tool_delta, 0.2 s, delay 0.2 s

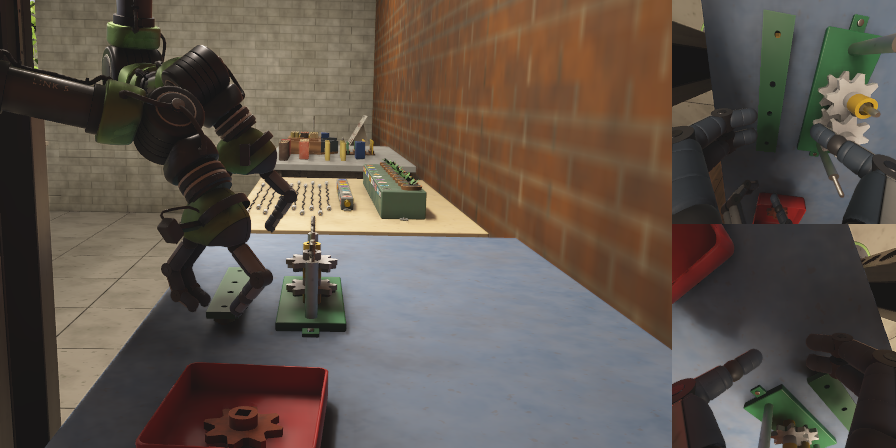R -140 264 803, 0 100 0, -88 0 48, 42, tips 0 -30 129, 12 29 131, -12 29 131. L -131 202 1016, 1 100 0, 100 -1 8, 53, tips 0 35 133, 12 -34 134, -12 -35 134. Base. Camera 320, 0 18 98, 100 -2 0

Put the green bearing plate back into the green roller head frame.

R500500500500500500501t500499500i500500500m500500500 L496478568501500506500t500500500i500500500m500500500 B500500500
